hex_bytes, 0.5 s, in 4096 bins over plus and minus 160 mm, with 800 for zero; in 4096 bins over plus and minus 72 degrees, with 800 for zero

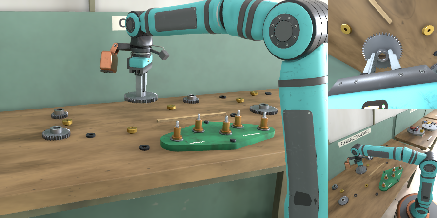R -70 320 1197, 0 100 0, -23 0 -97, 33. Base. Camera 408, 1 30 95, 100 -2 0

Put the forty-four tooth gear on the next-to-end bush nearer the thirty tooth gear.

DDAADE72B802801ACEC94800800800
